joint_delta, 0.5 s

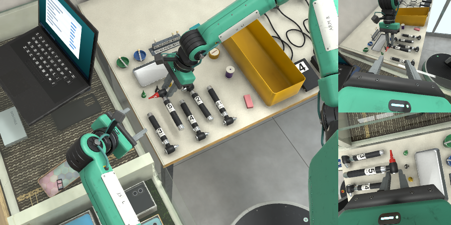R joints -34 117 17 113 -76 39 -3, 563 -406 63, 35 21 -91, 55 -83 2, 23. L joints 89 1 -78 55 -49 74 -89, 632 -202 204, -37 -73 -58, -73 61 -31, 63. Torso joints 573. Camera 483 265 1137, 5 -48 -88, -99 -12 1

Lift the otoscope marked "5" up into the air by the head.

R632465476594390503542477 L513407473414435483397460 T499
